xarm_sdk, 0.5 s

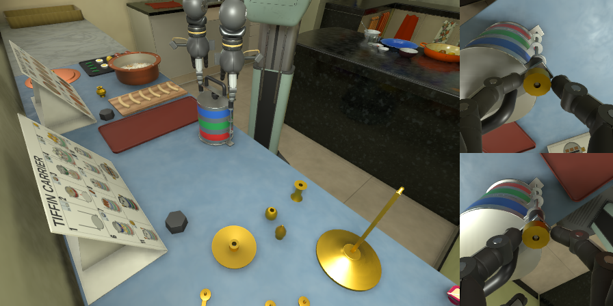R 493 -157 1081, 0 0 -100, -90 -44 0, 27, tips 0 -23 145, 23 97 134, 0 22 147, -23 98 133. L 562 -6 1081, 0 0 -100, 89 45 0, 28, tips 0 24 145, 23 -99 132, 0 -22 147, -23 -102 130. Base. Camera 1237 248 1456, -70 -26 -67, -37 93 2
right.set_servo_cartesian([493.4, -156.9, 1080.7, -179.9, 0.1, -63.7])
right.set_gripper_position(181)
right.move_thumb(0.0, -23.1, 145.5)
right.move_index(23.0, 97.0, 134.0)
right.move_middle(0.0, 21.6, 146.8)
right.move_ring(-23.0, 98.4, 132.9)
left.set_servo_cartesian([562.0, -6.4, 1080.7, -180.0, -0.1, 116.7])
left.set_gripper_position(185)
left.move_thumb(0.0, 23.7, 144.9)
left.move_index(23.0, -99.3, 132.1)
left.move_middle(0.0, -21.5, 146.6)
left.move_ring(-23.0, -101.5, 130.2)
base.move(0.0, 0.0, 0.0)

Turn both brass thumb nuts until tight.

right.set_servo_cartesian([493.0, -157.0, 1080.1, -180.0, 0.3, -94.1])
right.set_gripper_position(47)
right.move_thumb(0.0, -11.2, 142.3)
right.move_index(23.0, 94.5, 136.6)
right.move_middle(0.0, 5.5, 141.6)
right.move_ring(-23.0, 94.1, 136.1)
left.set_servo_cartesian([562.0, -5.7, 1080.2, -179.7, 0.2, 85.4])
left.set_gripper_position(45)
left.move_thumb(0.0, 13.2, 141.2)
left.move_index(23.0, -96.1, 135.1)
left.move_middle(0.0, -4.7, 141.0)
left.move_ring(-23.0, -96.3, 134.4)
base.move(0.1, 0.1, 0.0)
